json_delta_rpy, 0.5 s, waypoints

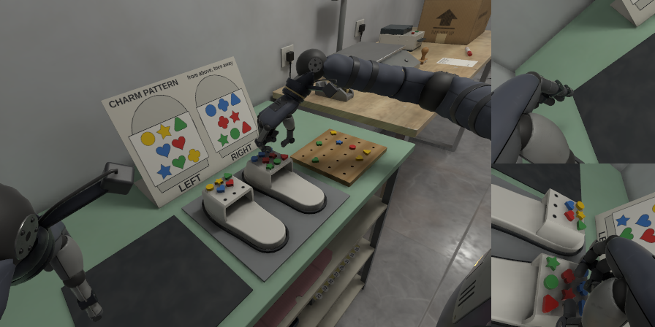R 569 -126 106, 2 3 -100, 32 95 3, 16, tips 17 25 106, 17 69 108, 7 44 74, -10 40 66, -22 39 59. L 482 356 174, 0 0 -100, -100 -2 0, 96, tips 15 12 123, 21 -103 125, 4 -106 126, -13 -107 121, -28 -104 102. Camera 158 303 491, 64 -50 -58, -67 -74 -10

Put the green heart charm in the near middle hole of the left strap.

{"right": {"position": {"x": -32.4, "y": -117.4, "z": -49.2}, "rotation": {"roll": -0.2, "pitch": 0.5, "yaw": 14.9}, "thumb": {"thumb_x": 0.2, "thumb_y": -0.7, "thumb_z": -0.1}, "index": {"index_x": -0.5, "index_y": 0.2, "index_z": 0.3}, "middle": {"middle_x": 0.0, "middle_y": 0.0, "middle_z": 0.1}, "ring": {"ring_x": 0.0, "ring_y": 0.3, "ring_z": -0.5}, "little": {"little_x": 0.3, "little_y": 0.0, "little_z": 0.0}}, "left": {"position": {"x": -0.1, "y": -0.3, "z": 0.2}, "rotation": {"roll": 0.1, "pitch": 0.0, "yaw": 0.0}, "thumb": {"thumb_x": -0.2, "thumb_y": -0.6, "thumb_z": -0.2}, "index": {"index_x": 0.1, "index_y": -1.3, "index_z": -0.3}, "middle": {"middle_x": 0.1, "middle_y": -0.2, "middle_z": 0.0}, "ring": {"ring_x": 0.1, "ring_y": -0.2, "ring_z": -0.1}, "little": {"little_x": 0.1, "little_y": -0.2, "little_z": -0.1}}}
